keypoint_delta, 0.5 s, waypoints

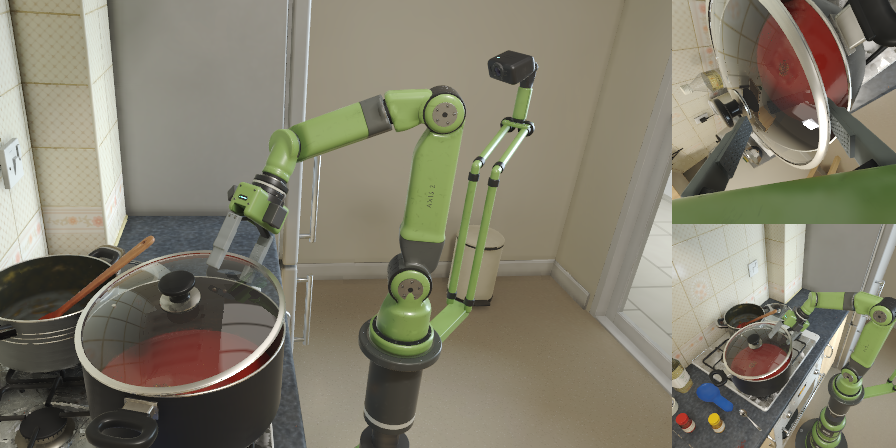R -140 492 843, -34 78 -53, 42 63 65, 93. Camera 745, 3 42 91, 100 -7 0

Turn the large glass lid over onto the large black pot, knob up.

R509504511506516509507500510
